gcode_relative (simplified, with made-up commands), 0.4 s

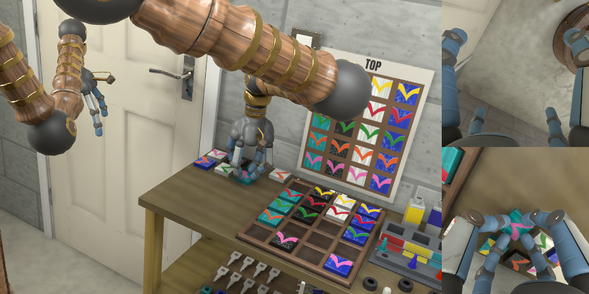R 699 -116 829, 0 0 -100, -3 100 0, 33, tips 0 -25 178, 27 0 178, 0 28 178, -28 0 178. L 518 435 854, 0 0 -100, 0 -100 0, 195, tips 0 110 179, 110 0 179, 0 -110 179, -110 0 179. Base. Camera -280 -710 1461, 73 52 -44, 61 -78 10

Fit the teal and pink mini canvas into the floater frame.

T1 G91 G1 X0.5 Y-0.6 Z7.4 A0.0 B0.0 C0.0 S16.7
T1 M100 (thumb) 0.0 3.8 -1.9
T1 M100 (index) -5.3 -0.4 -3.2
T1 M100 (middle) 0.0 -5.7 -3.3
T1 M100 (ring) 6.1 -0.3 -3.1
